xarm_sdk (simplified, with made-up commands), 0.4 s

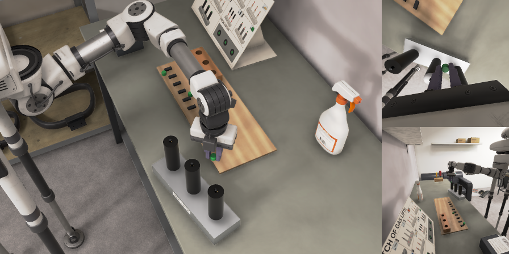R 632 -315 203, 0 1 -100, 73 -68 -1, 17. Base. Camera 318 -953 1209, 23 58 -78, 91 -42 -4
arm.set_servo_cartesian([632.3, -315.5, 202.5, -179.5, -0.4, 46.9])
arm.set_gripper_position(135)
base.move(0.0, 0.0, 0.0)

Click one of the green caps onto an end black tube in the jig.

arm.set_servo_cartesian([599.4, -393.9, 248.5, -179.9, -0.4, 46.9])
arm.set_gripper_position(0)
